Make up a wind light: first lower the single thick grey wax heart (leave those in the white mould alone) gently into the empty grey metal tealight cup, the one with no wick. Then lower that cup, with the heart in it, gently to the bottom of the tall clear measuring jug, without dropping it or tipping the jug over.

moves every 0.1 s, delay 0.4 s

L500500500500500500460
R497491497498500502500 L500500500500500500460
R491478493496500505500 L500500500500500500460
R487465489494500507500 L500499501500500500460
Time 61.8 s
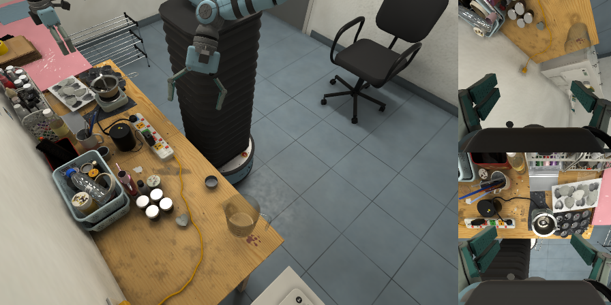C555 R346652478500600500435500576120e390613515 L480635381479575438597525498120e547569420

R484456487492500509500 L500499501500500500460
R484450486491500510500 L500500500500500500474
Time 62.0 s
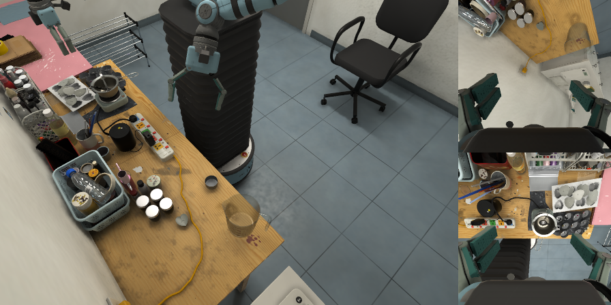C555 R346652478500600500435500576120e390613515 L480635381479575438597525498112e547569420

R485449487491500511500
R487452489492500510500
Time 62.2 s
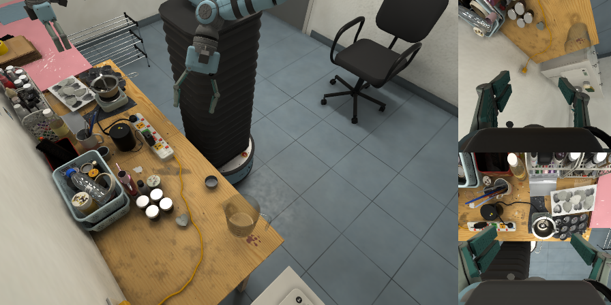C555 R344646476496600496435500576120e389611514 L480635381479575438597525498075e547569420

R490458492493500509500
R493472495495500506500
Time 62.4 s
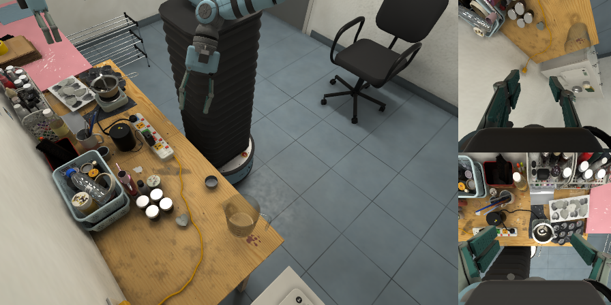C555 R340636473489599490435500576120e389606514 L480635381479575438597525498045e547569420

R497488498
R499497499499500501500
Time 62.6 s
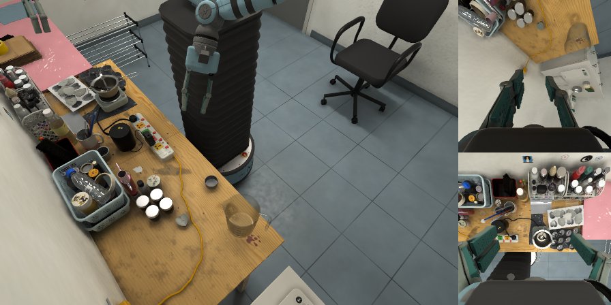C555 R338628471483598486435500576120e388600513 L480635381479575438597525498040e547569420

R500500500
hold
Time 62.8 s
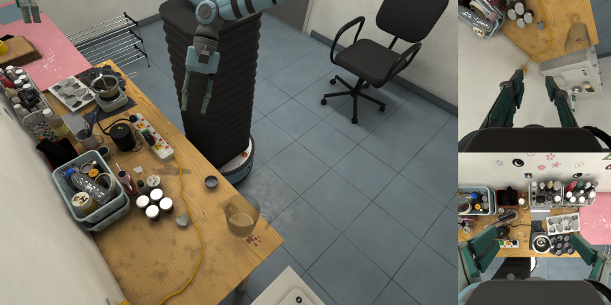C555 R336619469477595481435500576120e388596513 L480635381479575438597525498040e547569420

hold
hold
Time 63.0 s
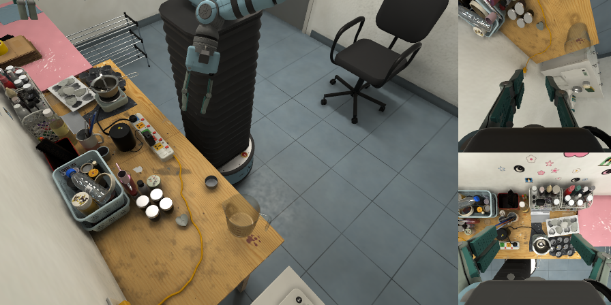C555 R335615468475594479435500576120e388594513 L480635381479575438597525498040e547569420

L501499499500499501500
L502497491500493506500
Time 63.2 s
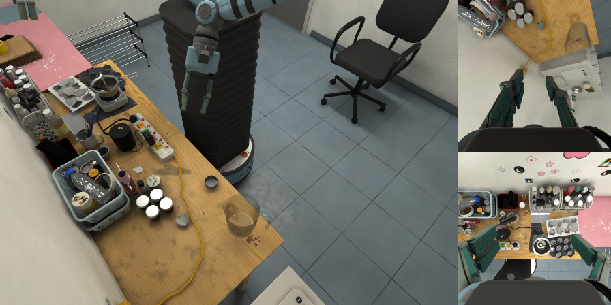C555 R335615468475594478435500576120e388594513 L480635381479575438597525498040e547569420

L504494478500483514500
R500500500 L508492464501472524500
L515491451502462533500
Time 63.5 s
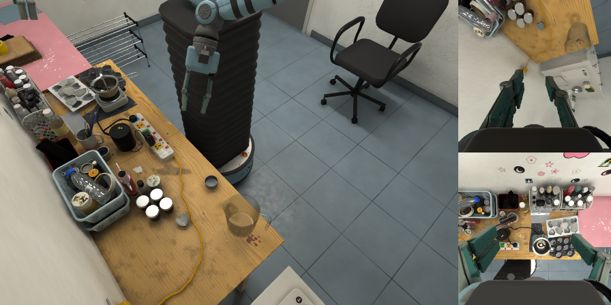C555 R335615468474594478435500576120e388595513 L480635381479575438597525498040e547569420

L526494443503453540500
L538501438504444547500e513548499
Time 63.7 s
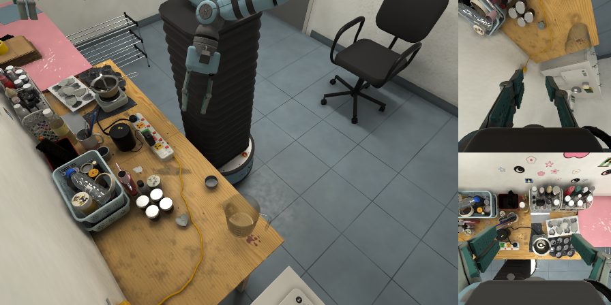C555 R335615468475594478435500576120e388595513 L480635380479575437596528502040e548571420

L548513440505439551500e509552500
L557528446506434553500
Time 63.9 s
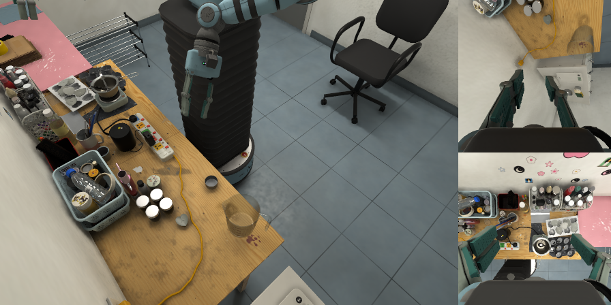C555 R335616469475594478435500576120e388595513 L481633372480572434588543520040e550574420

L559545459507433551500
L557560472507432549500
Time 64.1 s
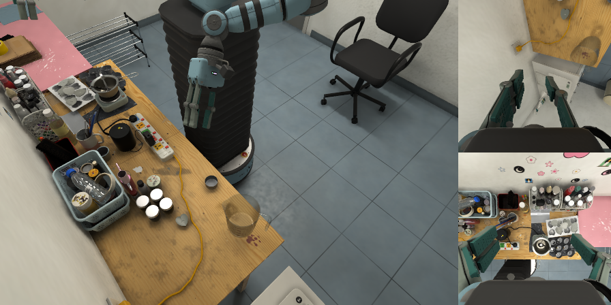C555 R335616468475594478435500576120e388595513 L484632364481570431571559540040e553582419

L549571487508434544500
L537575502508441536500
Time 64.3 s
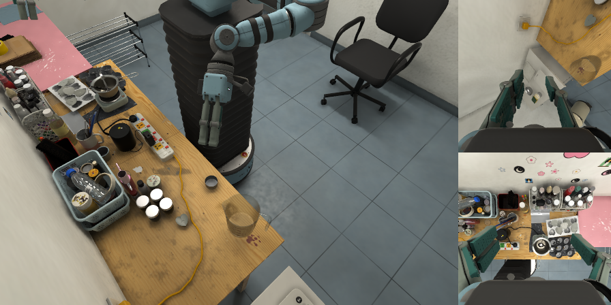C555 R335616468475594478435500576120e388595513 L496634347488567427510574567040e555593419

L527575513509446529500
L516565519508455521500
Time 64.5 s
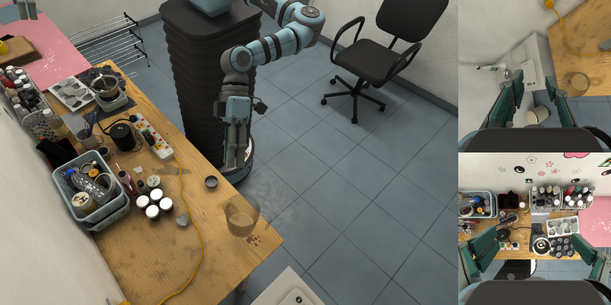C555 R335615468474594478435500576120e388595513 L508643338497570428452562562040e554604420

L508554521507464516500
L503538517504475510500
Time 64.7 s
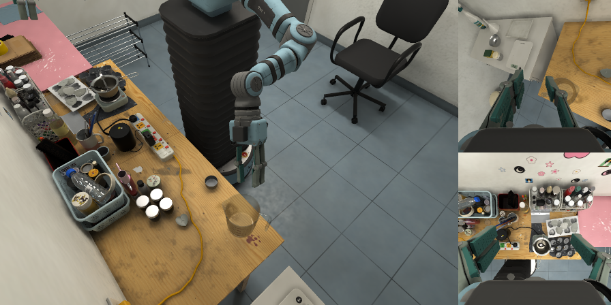C555 R335615468474594478435500576120e388595513 L519657334506575434412535532040e551616420

L501520510502486505500
L501507505
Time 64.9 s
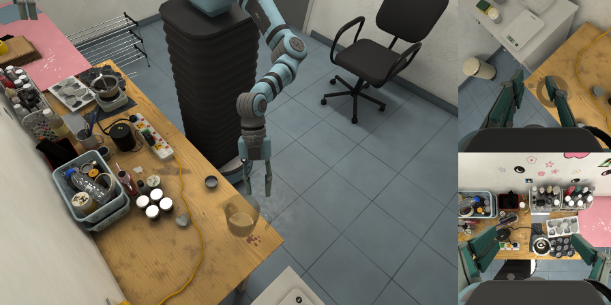C555 R335615468474594478435500576120e388595513 L524670335511580441402517505040e546625422

L501500502501499500500
hold
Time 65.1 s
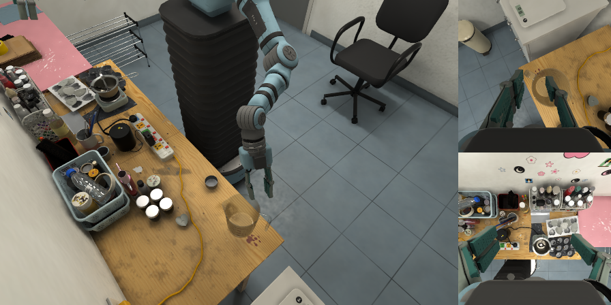C555 R335616468474594478435500576120e388595513 L527686340515587452405500470040e542631423

L500500500
L499504500
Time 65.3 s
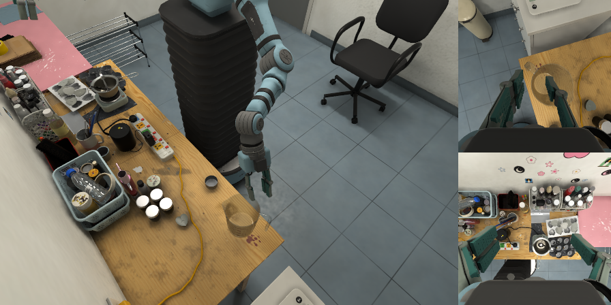C555 R335616468475594478435500576120e388595513 L527691342517588456409497459040e540633423

L499514500
L500524500
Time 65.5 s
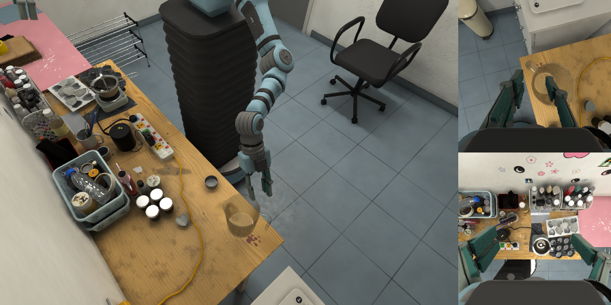C555 R335616468475594478435500576120e388595513 L527691343517588456409497458040e540633423

L500527500
L500522501
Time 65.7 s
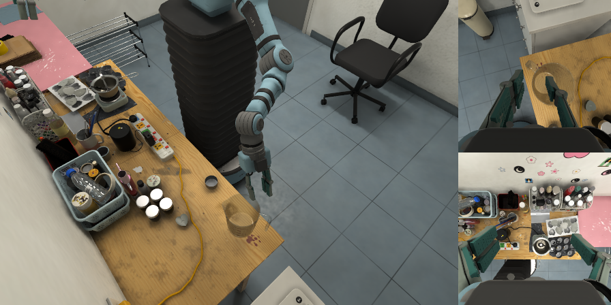C555 R335615468474594478435500576120e388595513 L527691343517588457409497458040e540633423

L500512501
hold
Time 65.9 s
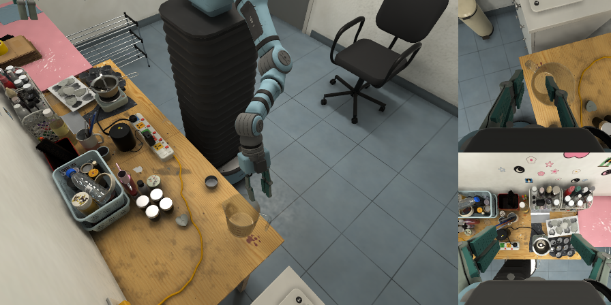C555 R335615468474594478435500576120e388595513 L527693343517589457409497458040e539634423

hold
hold
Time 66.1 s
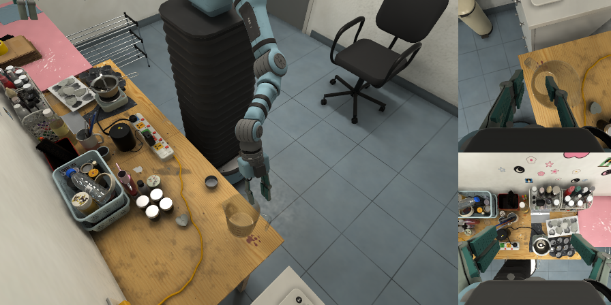C555 R335616468474594478435500576120e388595513 L527699343517589457409497458040e535637424

L500509500500500500496
L500518500
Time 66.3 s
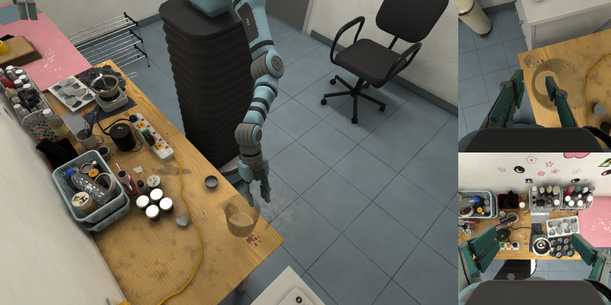C555 R335616468475594478435500576120e388595513 L527702343517589457409497458040e534638424

L500522500
L500523500
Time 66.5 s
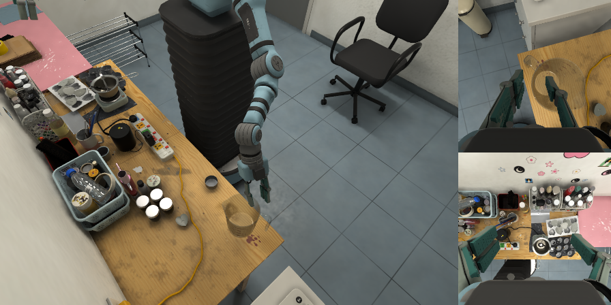C555 R335616468475594479435500576120e388595513 L527702343517588457409497458040e534638424

L500519500
L500513500
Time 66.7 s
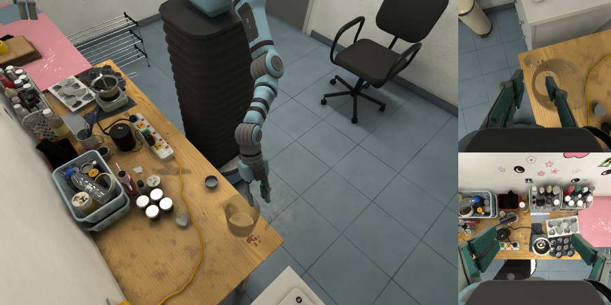C555 R335615468474594478435500576120e388595513 L527704343517589457409497458038e533638424

L499507501
hold
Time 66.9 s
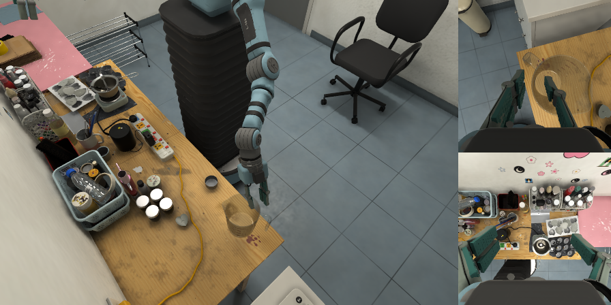C555 R335615468474594478435500576120e388595513 L527709343517589457409497458036e529639424

L500500500
hold
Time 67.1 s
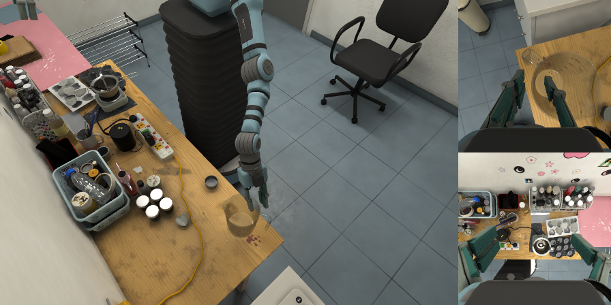C555 R335616468474594478435500576120e388595513 L527713343517589457409497458036e526640423

hold
L500500500500500500464
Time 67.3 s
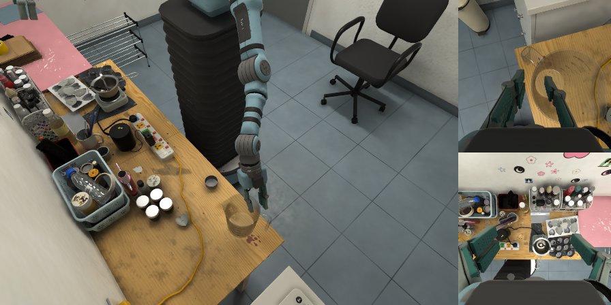C555 R335616468474594478435500576120e388595513 L527715343517589457409497459036e524640423

hold
hold
